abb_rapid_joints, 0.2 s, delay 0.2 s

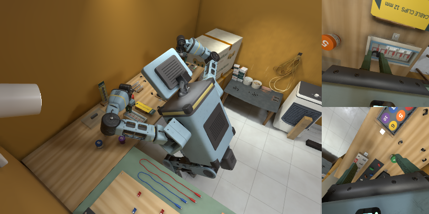R joints 165 71 -97 104 -69 115 -105, 433 -416 1006, 0 1 -100, 62 78 1, 110. L joints 149 39 -103 108 -73 86 -22, 497 167 871, 0 0 -100, -100 -2 0, 22. Torso joints 255. Base. Camera -191 766 1827, 39 -58 -72, -82 -58 3
T_ROB_R: MoveAbsJ [164.9,71.5,-97.0,104.2,-69.3,114.9,-104.9], vmax, fine, tool0;
T_ROB_R: g_MoveTo 110.0;
T_ROB_L: MoveAbsJ [148.6,38.8,-102.9,108.1,-73.1,85.9,-22.1], vmax, fine, tool0;
T_ROB_L: g_MoveTo 21.8;
Set_torso [255.0];
Set_base [0.0,0.0,0.0];

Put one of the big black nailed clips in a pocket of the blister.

T_ROB_L: MoveAbsJ [148.0,39.1,-103.2,108.4,-73.9,85.4,-22.3], vmax, fine, tool0;
T_ROB_L: g_MoveTo 18.0;
